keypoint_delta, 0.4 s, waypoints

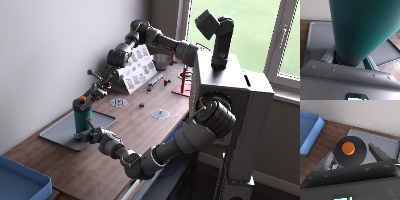R -268 820 1448, -69 72 -6, -9 0 100, 110. L -275 1003 1449, -57 42 70, 78 1 63, 75. Base. Camera 1034, 3 48 88, 100 -7 0

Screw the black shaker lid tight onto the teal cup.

R470460496594560515525525496 L499500499493500494508501508
